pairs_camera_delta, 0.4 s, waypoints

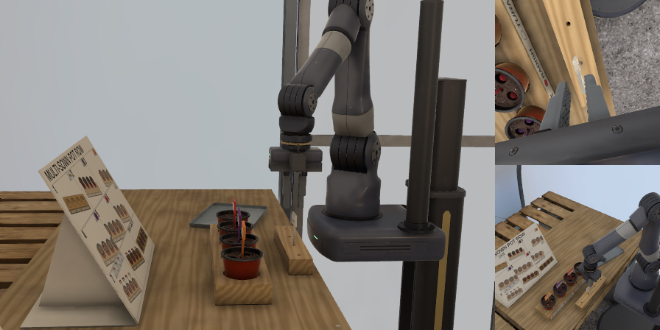R 102 83 1327, -2 98 17, 100 1 8, 20. Base. Camera 447, 2 -98 -18

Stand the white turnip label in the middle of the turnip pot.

position x=+2 y=+37 z=+7 rotation rx=+0.0 ry=+1.1 rz=-0.5 | base forward=+0 left=+0 turn_left=+0.0
